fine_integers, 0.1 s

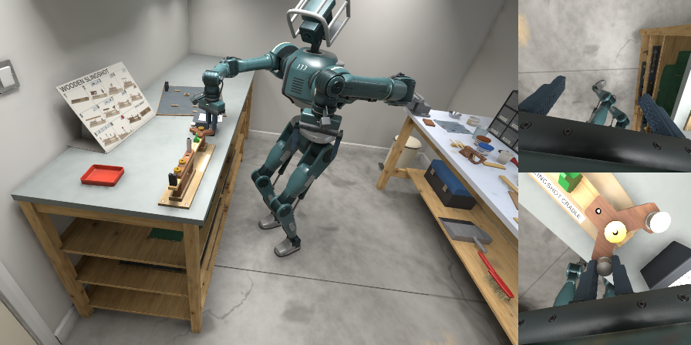R 523 35 123, 0 1 -100, 51 -86 -1, 20. L 353 535 268, -1 0 -100, 71 -71 -1, 110. Base. Camera 848 1105 690, -39 -71 -58, -90 42 10
52281,3460,12265,-30246,-8229,-87,2042,35262,53529,26772,-28962,-11982,98,11000,0,0,0

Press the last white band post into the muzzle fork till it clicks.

52280,3461,11751,-30241,-8227,-88,1043,35264,53529,26773,-28960,-11982,97,11000,0,1,0
